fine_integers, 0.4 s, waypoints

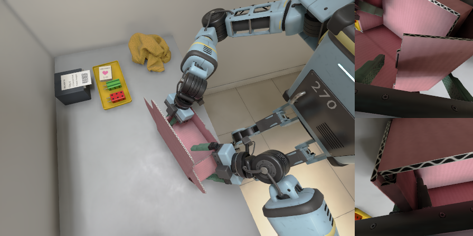R 542 -207 22, 44 12 -89, -25 97 1, 13. L 492 -6 94, 55 -36 -75, -22 81 -55, 108. Base. Camera 629 43 646, -18 -38 -91, -94 34 5
54191,-20650,2213,-3352,26531,910,1313,49214,-627,9397,-5079,24941,-6809,10793,0,0,0

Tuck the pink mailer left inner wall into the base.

54169,-20729,1417,-3318,26425,898,1313,49001,423,10458,-5596,23594,-9923,10776,-1,0,-1
